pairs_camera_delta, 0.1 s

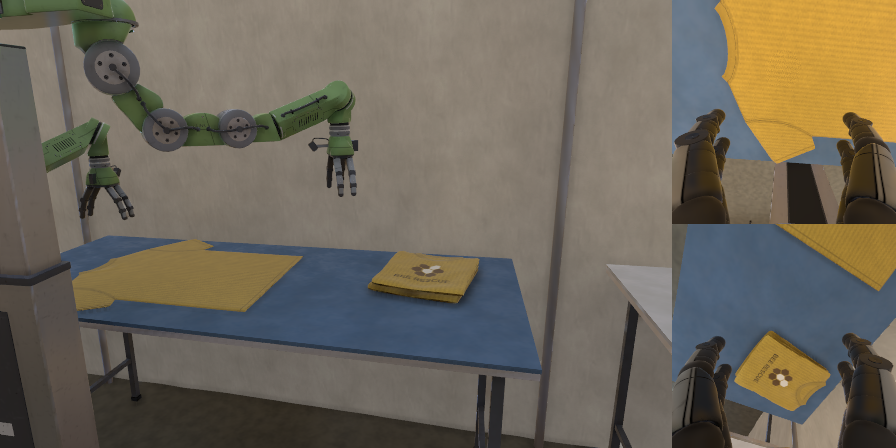R 14 -107 1395, 2 97 25, -23 -24 94, 126, tips 18 -74 147, 18 74 147, -18 74 147, -18 -74 147. L -724 -32 1514, 2 97 24, 98 3 -20, 126, tips 18 74 147, 18 -74 147, -18 -74 147, -18 74 147. Base. Camera 548, -2 -97 -24

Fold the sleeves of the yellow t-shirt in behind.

R: position x=-9 y=+3 z=-3 rotation rx=+0.0 ry=+0.5 rz=+0.2 grip=-2 thumb thumb_x=+0 thumb_y=+6 thumb_z=+0 index index_x=+0 index_y=-6 index_z=+0 middle middle_x=+0 middle_y=-6 middle_z=+0 ring ring_x=+0 ring_y=+6 ring_z=+0 | L: position x=-2 y=+2 z=-4 rotation rx=-0.1 ry=-2.0 rz=-0.4 grip=-3 thumb thumb_x=+0 thumb_y=-6 thumb_z=+0 index index_x=+0 index_y=+6 index_z=+0 middle middle_x=+0 middle_y=+6 middle_z=+0 ring ring_x=+0 ring_y=-6 ring_z=+0
